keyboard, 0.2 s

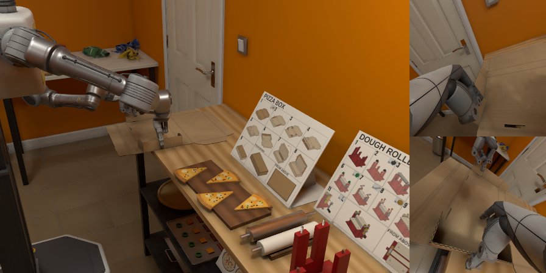R -198 787 1559, 4 99 -16, -16 17 97, 71, tips 9 -6 133, 16 115 133, 6 47 80, -11 43 71. L -348 767 1803, 36 93 1, -65 26 -71, 0, tips 23 -48 86, 19 -51 134, 7 -47 80, -11 -43 71. Base. Camera 810, 0 44 90, 100 0 0

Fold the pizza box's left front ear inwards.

R> x2 L> r8 s1
